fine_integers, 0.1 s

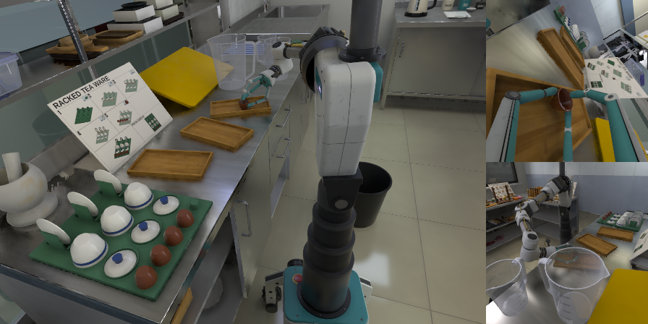R 322 -637 894, 63 69 -35, 76 -46 47, 36, tips 0 -29 199, 12 7 196, -25 18 200. Base. Camera 147 618 1475, 13 -80 -59, -99 -10 -9
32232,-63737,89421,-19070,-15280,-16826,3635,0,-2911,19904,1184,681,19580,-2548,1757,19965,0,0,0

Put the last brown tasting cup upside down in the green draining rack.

32210,-63728,90645,-19070,-15275,-16830,2137,0,-1911,19704,1384,781,19580,-1548,357,19565,-4,1,1
